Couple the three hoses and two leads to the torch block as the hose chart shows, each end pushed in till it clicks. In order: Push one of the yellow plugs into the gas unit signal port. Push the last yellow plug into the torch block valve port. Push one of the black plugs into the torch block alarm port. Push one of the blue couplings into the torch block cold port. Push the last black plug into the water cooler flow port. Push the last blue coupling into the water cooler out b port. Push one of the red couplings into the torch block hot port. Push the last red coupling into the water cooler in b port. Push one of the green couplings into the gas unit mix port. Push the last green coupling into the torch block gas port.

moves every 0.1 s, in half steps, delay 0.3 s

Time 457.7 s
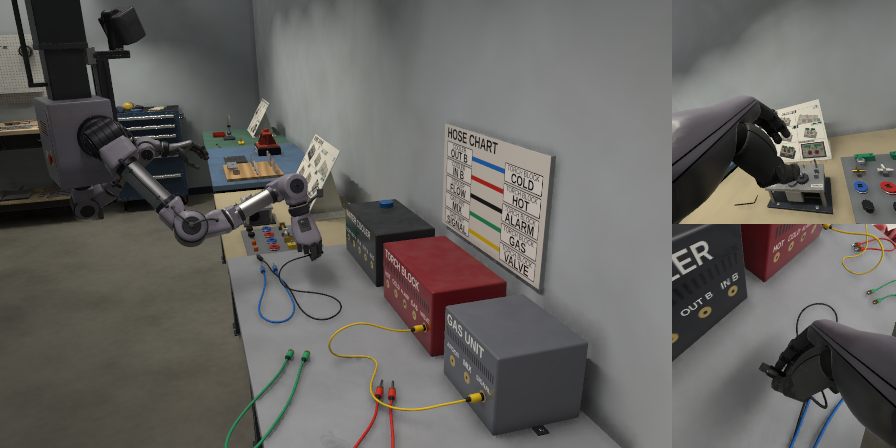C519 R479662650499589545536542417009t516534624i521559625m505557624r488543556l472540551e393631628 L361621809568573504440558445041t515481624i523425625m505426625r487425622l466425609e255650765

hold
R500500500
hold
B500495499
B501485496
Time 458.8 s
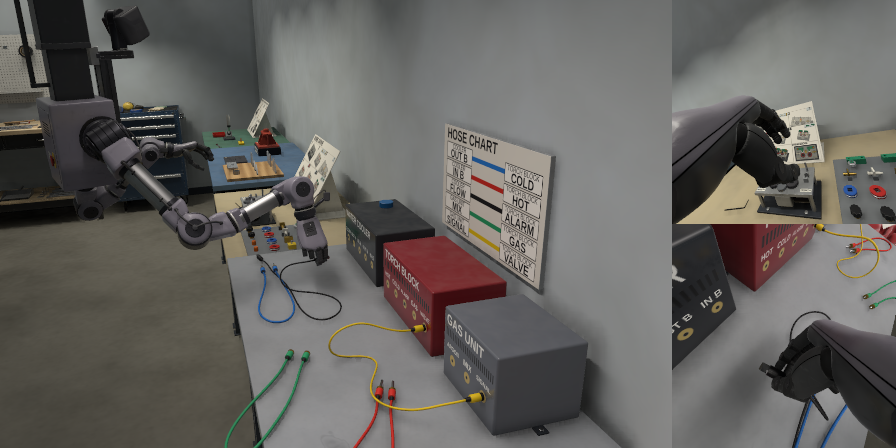C519 R485662639501589545533542416009t516534624i521559625m505557624r488543556l472540551e399631619 L369621801568573503439558446041t515481624i523425625m505426625r487425622l466425609e263649758

B506433483
B506435483
B506440485
B505447487
B504454489
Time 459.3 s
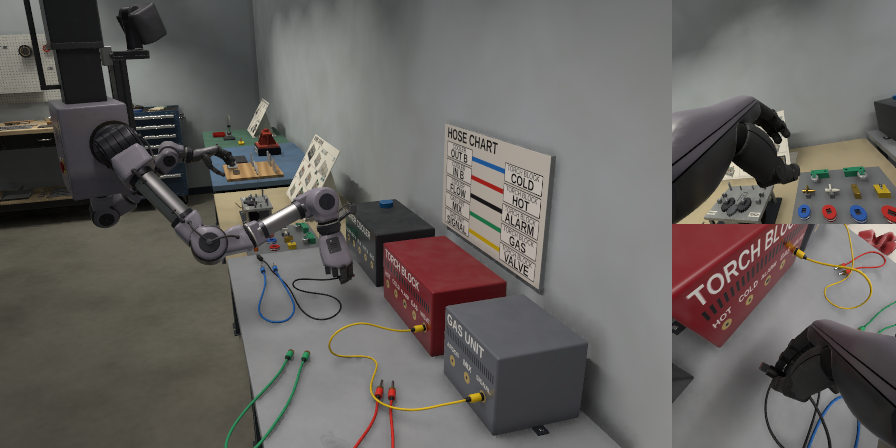C519 R503662603503589545528542414009t516534625i521559625m505556624r488543556l472540551e415631587 L396621771568573499436558450041t515481624i523425625m505426625r487425622l466425609e288650734

B503465491
B502477494
hold
hold
hold
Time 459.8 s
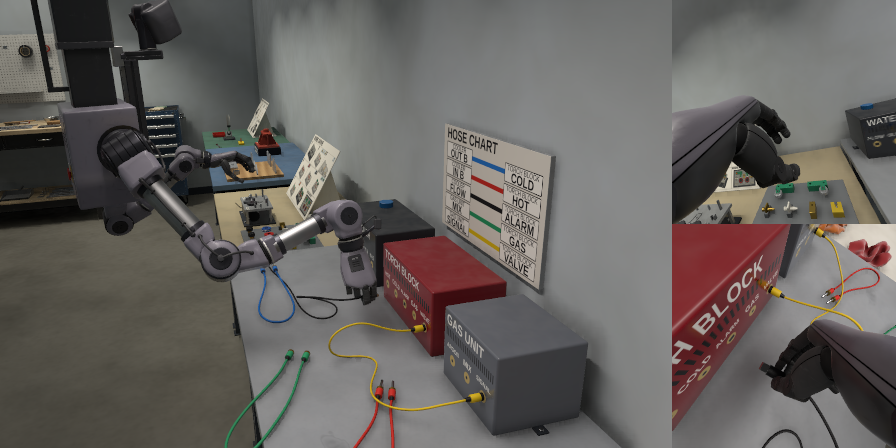C519 R516662572505589545524542413009t516534624i521559625m505556624r488543556l472540551e427631561 L417621745568573496434558452041t515481624i523425625m505426625r487425622l466425609e307650713

hold
hold
hold
hold
R504506502
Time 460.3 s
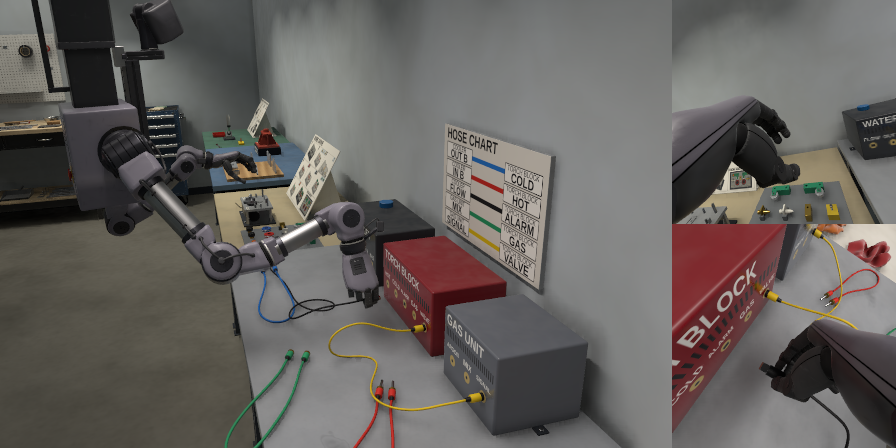C519 R516662570505589545524542413009t516534624i521559625m505556624r488543556l472540551e428631559 L418621743568573496434558453041t515481624i523425625m505426625r487425622l466425609e308650712

R508514501
R514524505
R516530507
R516526507
R512518505
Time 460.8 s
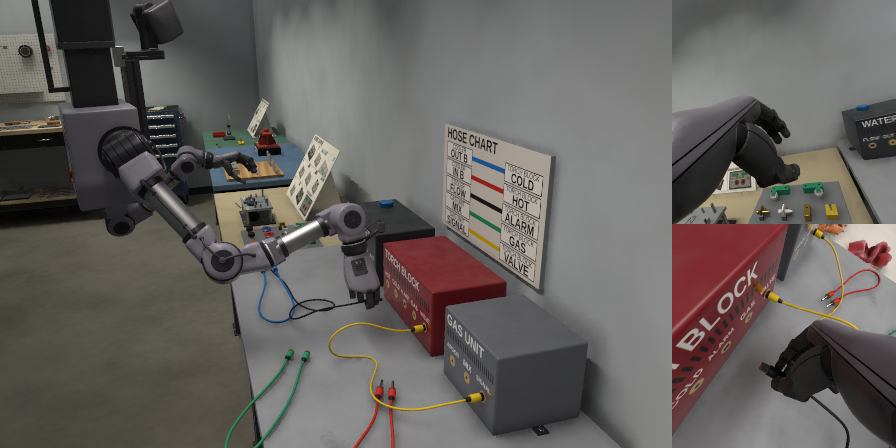C519 R517663570505589545524542413009t516534624i521559625m505556624r488543556l472540551e429631560 L418621743568573496434558453041t515481624i523425625m505426625r487425622l466425609e308650712

R506508502
hold
hold
hold
R500500500
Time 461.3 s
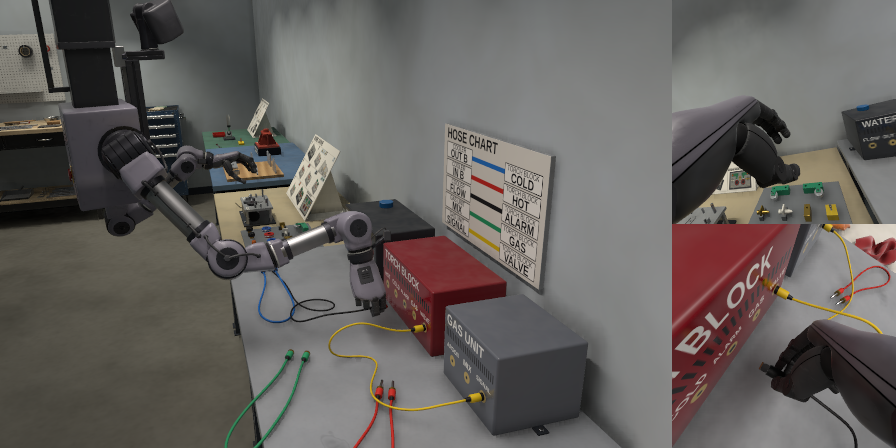C519 R520669571505589545524543413009t516534624i521559625m505556624r488543556l472540551e430631565 L418621743568573496434558453041t515481624i523425625m505426625r487425622l466425609e308650712

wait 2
R510500501
R522502505
R533500508
R539500509502500500500
R537500510
R533502508
R524500504
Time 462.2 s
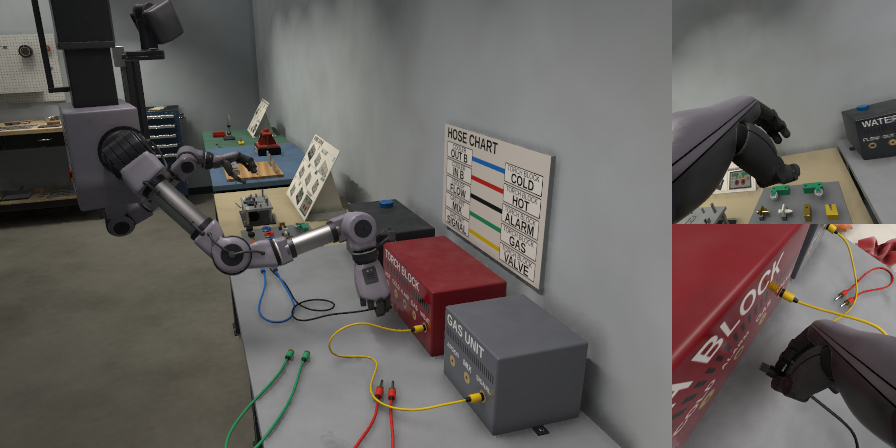C519 R524669572505589545524543413009t516534624i521559625m505556624r488543556l472540551e434629568 L418621743568573496434558453041t515481624i523425625m505426625r487425622l466425609e308650712

R518500505
R512500503
R510500503
hold
hold
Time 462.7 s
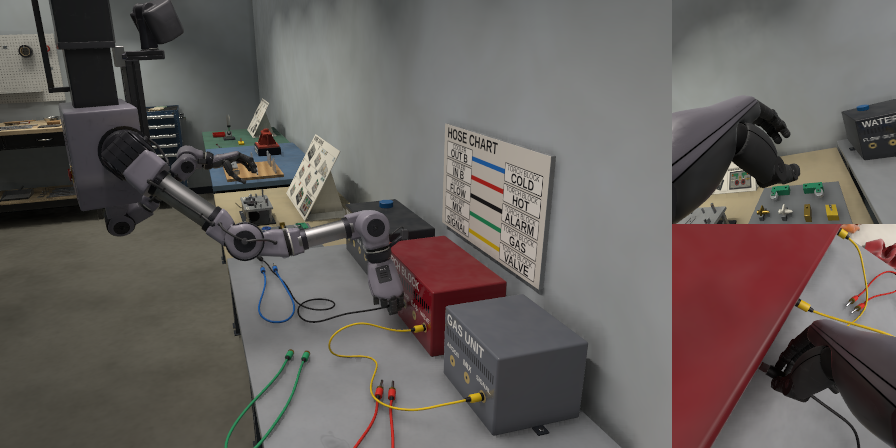C519 R532669574505589546524544413009t516534624i521559625m505556624r488543556l472540551e441622575 L418621743568573496434558453041t515481624i523425625m505426625r487425622l466425609e308650712

hold
R508498503t503532485i499484493m500485491
R512498507t504538480i498480491m500482489
R517494509t505539480m500481489
R519494511i498480491
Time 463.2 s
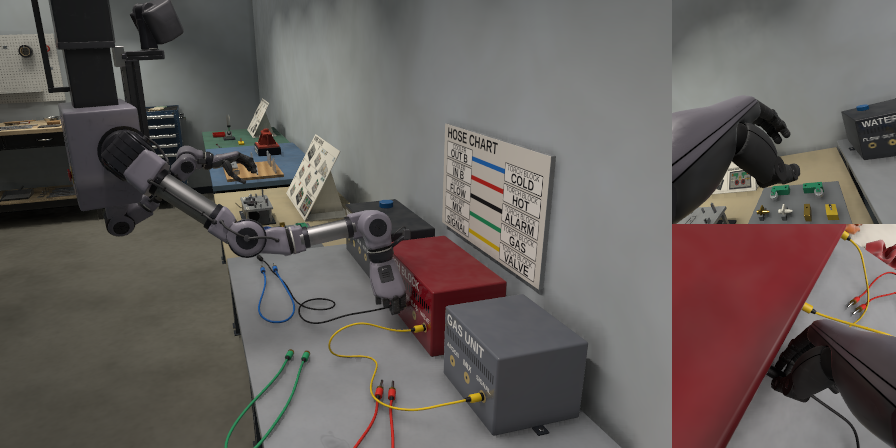C519 R533669574505589546524543413009t516534624i521558625m505556624r488543556l472540551e442621576 L418621743568573496434558453041t515481624i523425625m505426625r487425622l466425609e308650712

R523494513t506538480
R525494514
R523492515t506540479m500482491
hold
hold
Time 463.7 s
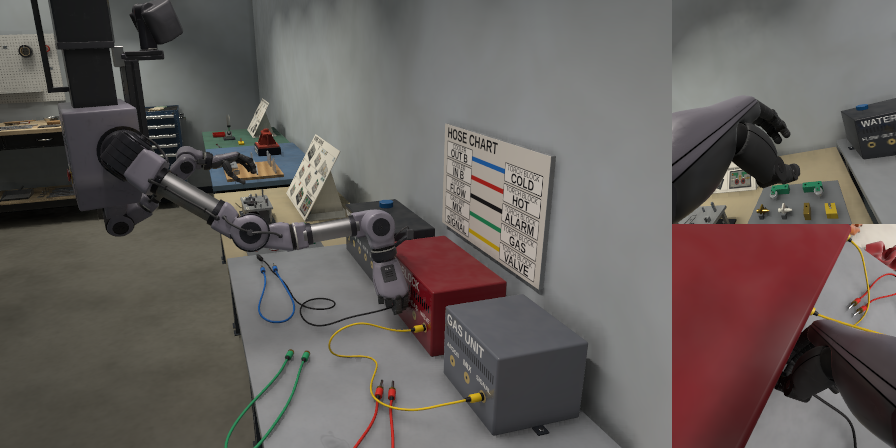C519 R534669574504589545523543413008t514535624i521558625m505557624r488543556l472540551e444618579 L418621743568574495434558453041t515481624i523425625m505426625r487425622l466425609e308650712

R519492515
R515494511
R511496507
R504498504
R500500502
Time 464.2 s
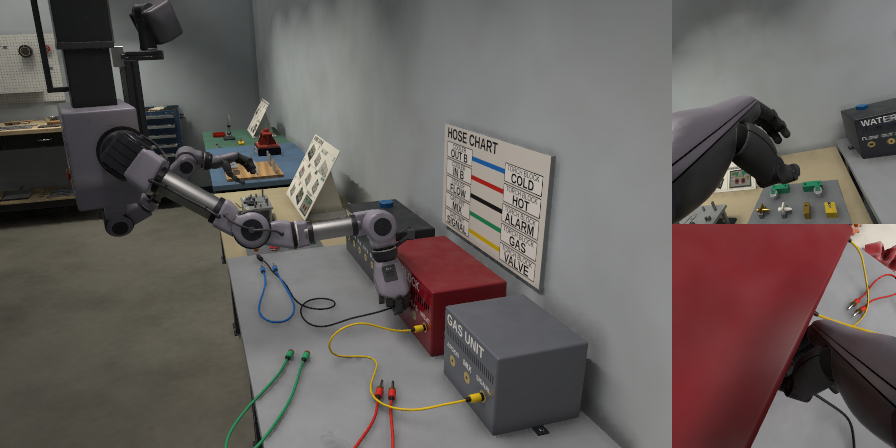C519 R535669574503589545523543413007t513535624i521558625m505557625r488543556l472540551e445617579 L418621743568574495434558453041t515481624i523425625m505426625r487425622l466425609e308650712

hold
hold
hold
R498500504502504500500
R496500504502508504500
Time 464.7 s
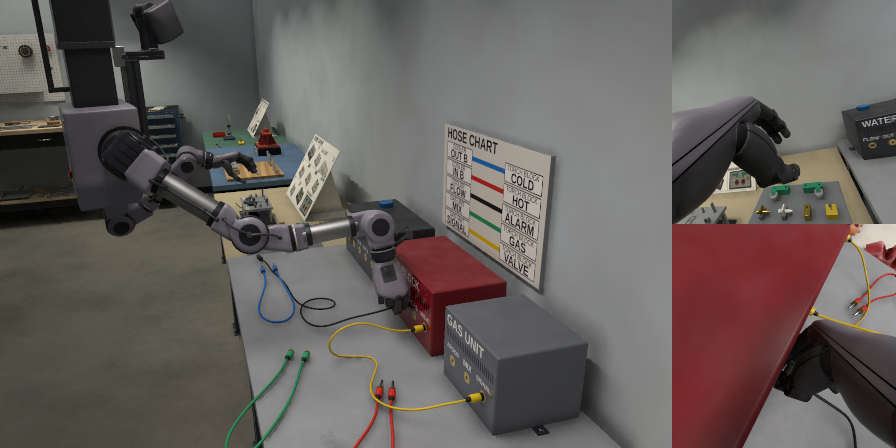C519 R534669574505589545524543413007t514535624i521558625m505557625r488543556l472540551e443620578 L418621743568573496434558453041t515481624i523425625m505426625r487425622l466425609e308649712

R496500504500510504500
R496500504500508504500
R498500504
R504500504
R508498505
R515496509
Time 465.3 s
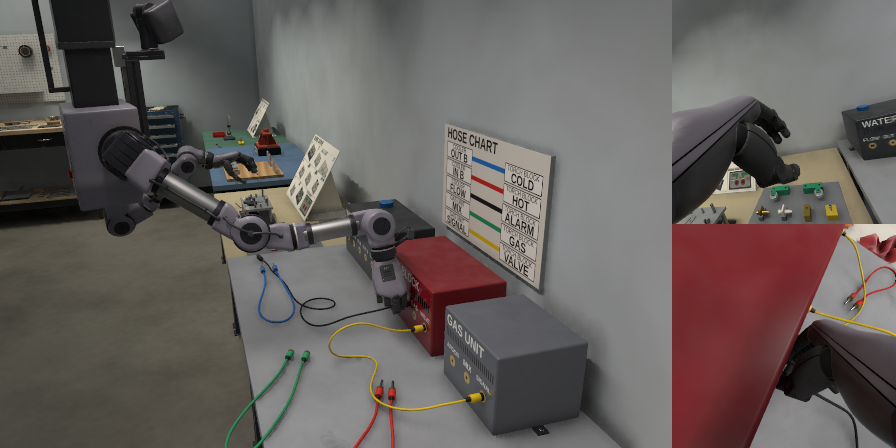C519 R534669575506589546517544412007t514536624i521559625m505557625r488543556l472540551e444619578 L418621743568573496434558453041t515481624i523425625m505426625r487425622l466425609e308650712

R521494511
R525492512
R525492514
R525490514
hold
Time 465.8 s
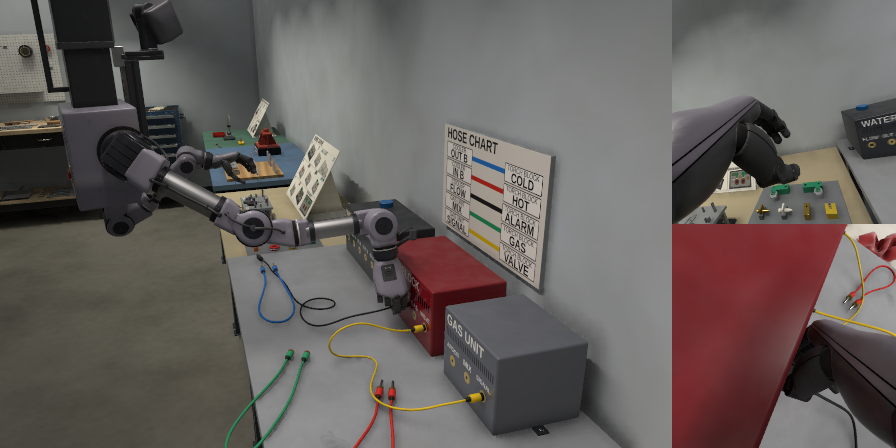C519 R534669575504589545516544412007t513536624i521558625m505558625r488543556l472540551e446615581 L418621743568574496434558453041t515481624i523425625m505426625r487425622l466425609e308650712

R523492515
R517494513
R511496509
R504500506
R500502502
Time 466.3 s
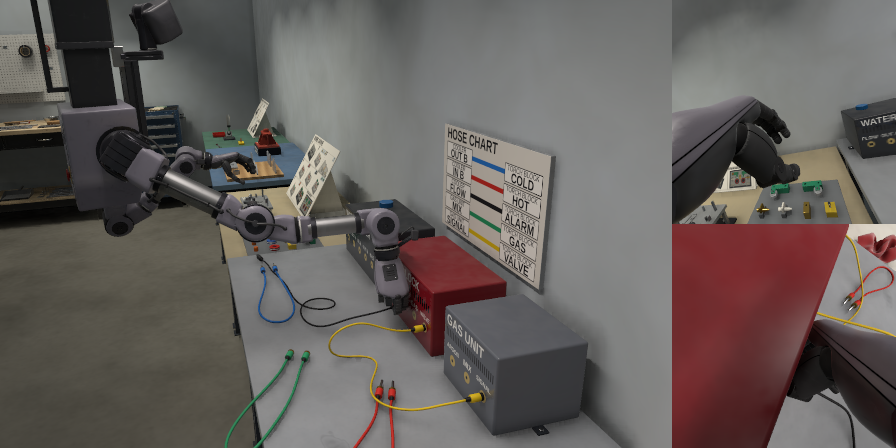C519 R535669574503589545515544411007t512536624i521558625m505559625r488543556l472540551e448613582 L417621743568574495434558453041t515481624i523425625m505426625r487425622l466425609e308650712

R500504504
R500504504
hold
hold
R500502502
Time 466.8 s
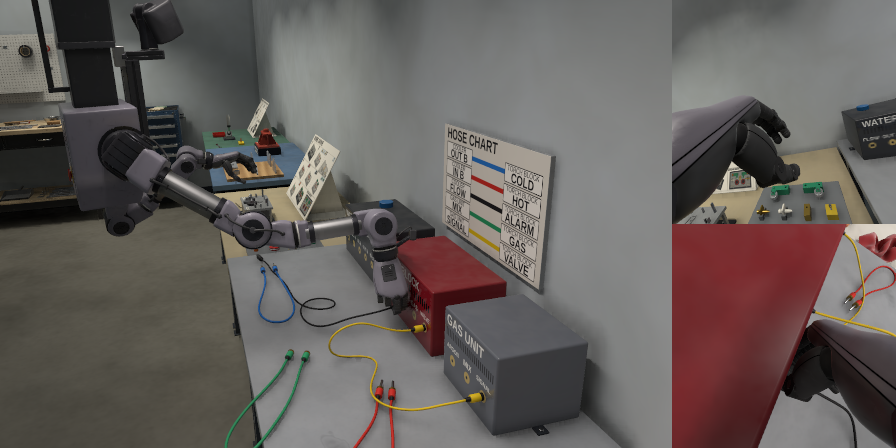C519 R535669574505589545516544412007t513536624i521558625m505558625r488543556l472540551e445617579 L418621743568573496434558453041t515481624i523425625m505426625r487425622l466425609e308649712

R498500502500500502500
R496500500
R494500500
R494500498500498502500
hold
hold
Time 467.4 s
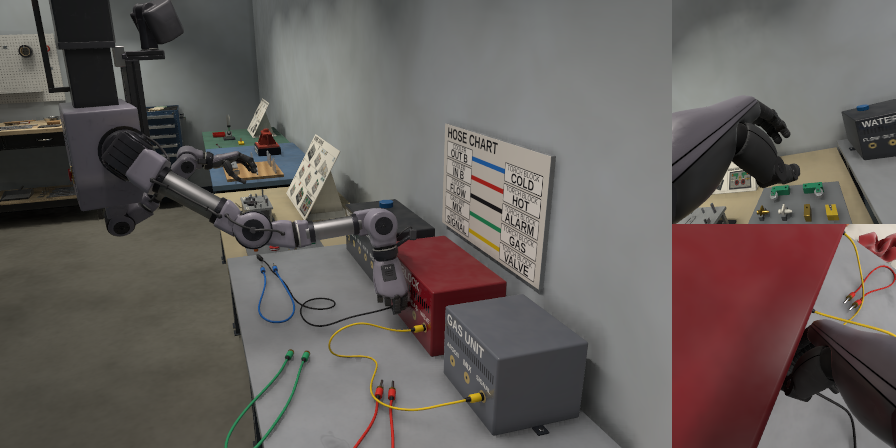C519 R534669574504589546516544412007t513536624i521558625m505558625r488543556l472540551e445617579 L419621743568573496434558453041t515481624i523425625m505426625r487425622l466425609e308650712

hold
Rt505538479m500482490
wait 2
R500500500500500498500
R506498502
R510498503500500496500
R512496505
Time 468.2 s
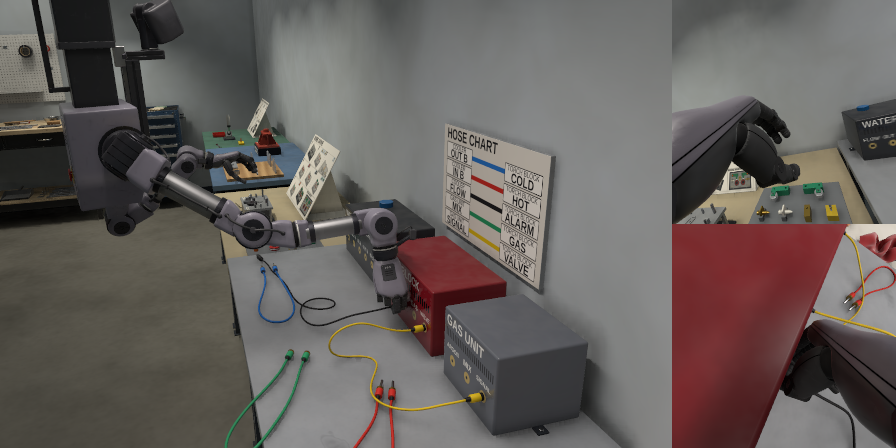C519 R534669574504589546516545412007t514536624i521558625m505557625r488543556l472540551e445617579 L419621743568573496434558453041t515481624i523425625m505426625r487425622l466425609e308650712

R512494507502498496500
hold
hold
hold
hold
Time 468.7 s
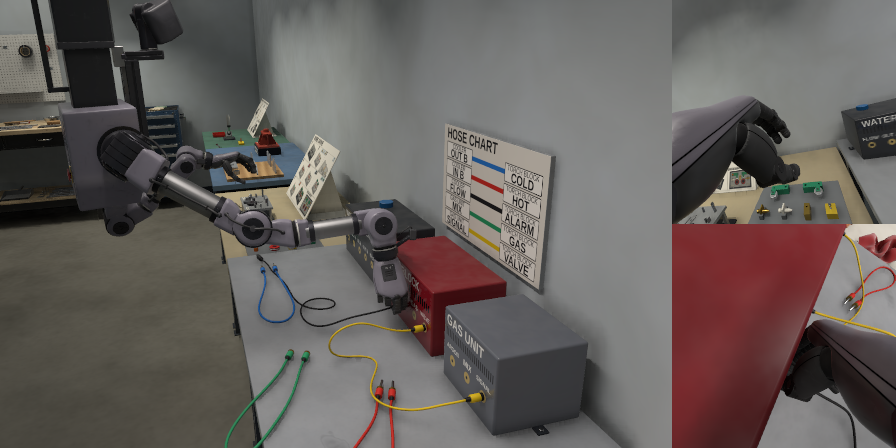C519 R534669574504589545517544412007t513536624i521558625m505558625r488543556l472540551e446616580 L418621743568574496434558453041t515481624i523425625m505426625r487425622l466425609e308650712

R513494509t505538479
R515494511
R515494515504500496500
R515494517
R517494515504498494500
hold
Rt509537479
hold
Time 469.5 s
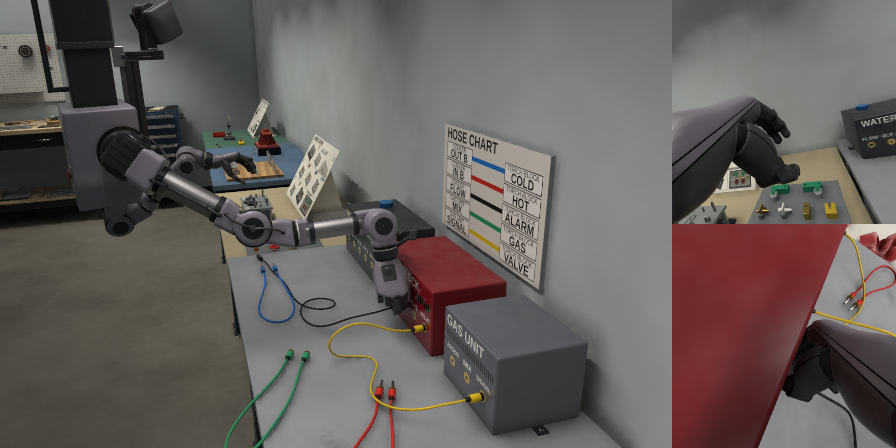C519 R535669574505589546516545412007t512537624i521558625m505559625r488543556l472540551e446616580 L418621743568574495434558453041t515481624i523425625m505426625r487425622l466425609e308650712

hold
R517492517504498496500
R517492519
R517490519
R517490521
hold
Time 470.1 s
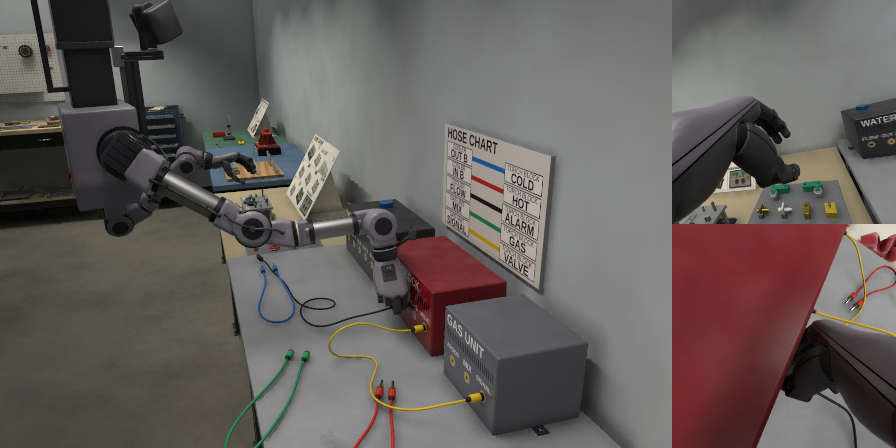C519 R535669574505589546517545412007t513537623i521559625m505559625r488543556l472540551e446616580 L418621743568574495434558453041t515481624i523425625m505426625r487425622l466425609e308650712

hold
hold
hold
hold
hold
R509496509502498498500
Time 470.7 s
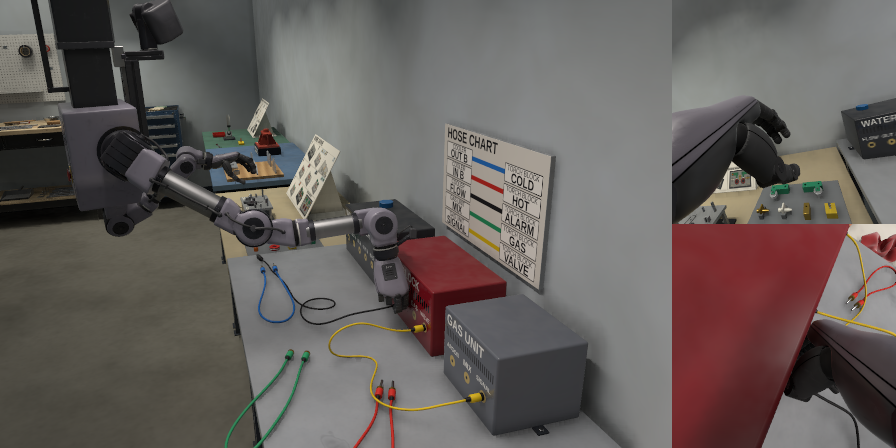C519 R535669575505589546517545412007t514537623i522560625m505558625r488543556l472540551e446616580 L418621743568574495434558453041t515481624i523425625m505426625r487425622l466425609e308650712

R504498506500500502500
R500500500498500504500
R496502498498500504500
R496504498t505536480
R496504498
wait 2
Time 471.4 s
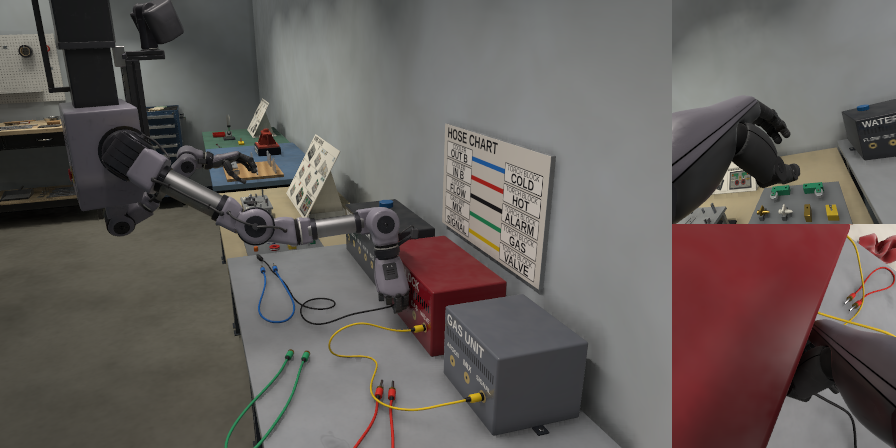C519 R535669575503589545516544412007t514537623i522560625m505558625r488543556l472540551e446615581 L419621743568573496434558453041t515481624i523425625m505426625r487425622l466425609e308650712

R498502498t502520492i499489496m500490496
R500502498t500501500i500499500m500499500
Rt500499500i500501500m500501500
R500500500
R498492500t500501499i500501500m500501500
R494484498m500501500
